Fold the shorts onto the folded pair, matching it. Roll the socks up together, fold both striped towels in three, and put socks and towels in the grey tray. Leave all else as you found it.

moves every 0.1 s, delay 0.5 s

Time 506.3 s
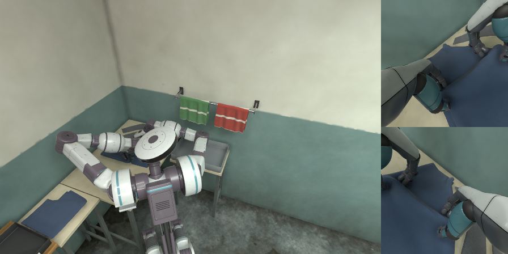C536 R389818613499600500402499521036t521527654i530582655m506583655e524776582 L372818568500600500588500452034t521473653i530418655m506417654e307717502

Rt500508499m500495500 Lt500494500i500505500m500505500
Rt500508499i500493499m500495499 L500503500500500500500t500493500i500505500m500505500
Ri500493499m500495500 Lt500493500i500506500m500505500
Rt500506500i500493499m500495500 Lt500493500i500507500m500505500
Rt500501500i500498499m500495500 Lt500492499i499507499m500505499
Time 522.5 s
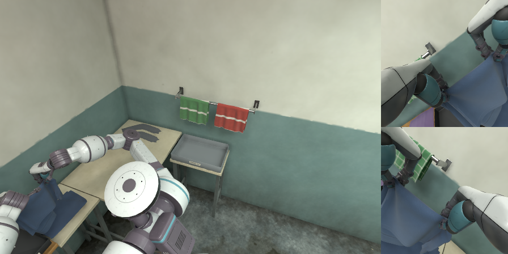C536 R294739446475597507404474513002t522541654i530564655m508564656e399731526 L281739400475597507588526461003t522458654i531435656m506434655e341702271

R497498523501502502500e513500509 L493498523501503503500
R494499523501503503500 L490499521501503503500e491501515
R492499521501503503500 L487499519501502504500e491502515
R489501519502502503500 L484500518502502504500e492502514
R487501518502502503500 L482500517502502504500e493502512
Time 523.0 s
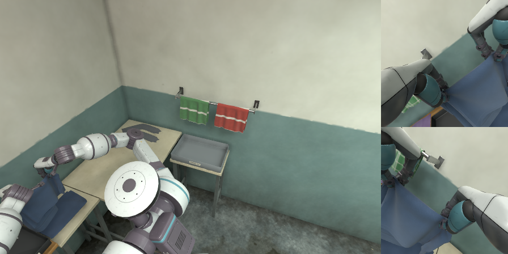C536 R294737456472596509406471516002t522541654i530564655m508564656e404732530 L279738410473596509586529458003t522458654i531435656m506434655e338699279

R486501517501502503500 L482501515501502503500e493503512
R485501516502501503500 L481501513501502503500
R485501513502501503500 L482501510501502504500
R486501509501501503500 L484501507501501503500
R490501507501501503500 L488501504501500502500
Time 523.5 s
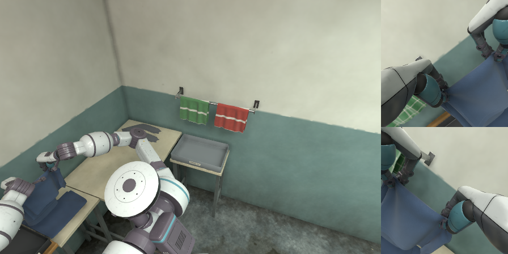C536 R289737467467594512408465520002t522541654i530564655m508564656e408734533 L271737422467594512582535455003t522458654i531435656m506434655e333698289

R493500505 L491500502501500502500
R497500504 L495500501
L498500499
hold
hold
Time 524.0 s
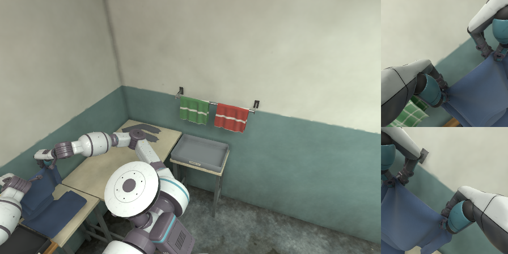C536 R281738473463592514411461521002t522541654i530564655m508564656e407736532 L263738428464592514579539453003t522457654i531435656m506434655e330699295

hold
hold
hold
hold
hold
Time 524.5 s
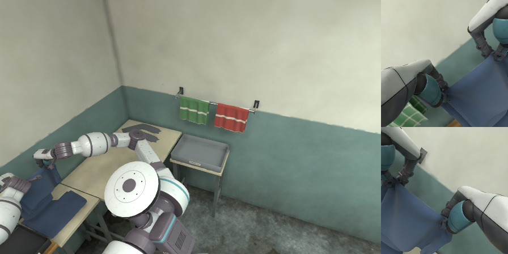C536 R280737474462591515411460521002t522541654i530564655m508564656e407736532 L262738429463591515579540453003t522457654i531435656m506434655e329699295

hold
hold
hold
hold
hold
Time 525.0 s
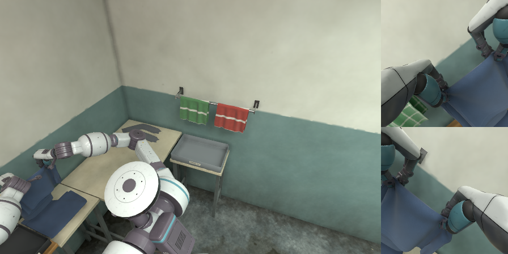C536 R280738474462591515411460521002t522541654i530564655m508564656e407736532 L262738429463591515579540453003t522457654i531435656m506434655e329699295

hold
hold
hold
hold
hold
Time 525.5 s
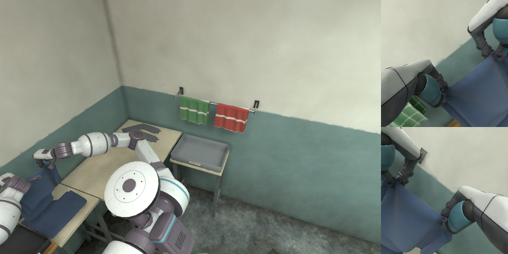C536 R280738474462591515411460521002t522541654i530564655m508564656e407736532 L262738429463591515579540453003t522457654i531435656m506434655e329699295

hold
hold
hold
hold
hold
